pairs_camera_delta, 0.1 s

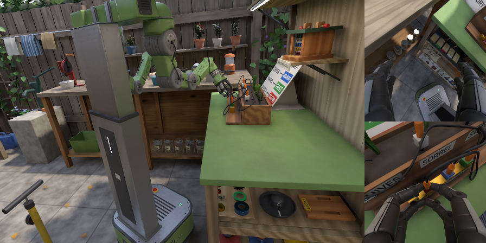R 310 -180 1325, 54 83 -11, -70 37 -61, 7, tips 19 -7 145, 18 16 146, -18 4 145, -18 -5 145. L -92 -308 1600, 67 69 28, 39 0 -92, 126, tips 18 74 147, 18 -74 147, -18 -74 147, -18 74 147. Base. Camera 451, -9 -92 -38

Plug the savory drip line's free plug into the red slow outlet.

R: position x=+1 y=+7 z=+2 rotation rx=+0.2 ry=-0.2 rz=+0.4 grip=-7 thumb thumb_x=+0 thumb_y=+28 thumb_z=-19 index index_x=+0 index_y=-44 index_z=-30 middle middle_x=+0 middle_y=-38 middle_z=-30 ring ring_x=+0 ring_y=+38 ring_z=-29 | L: position x=+1 y=+0 z=+0 | base forward=+0 left=+0 turn_left=+0.0
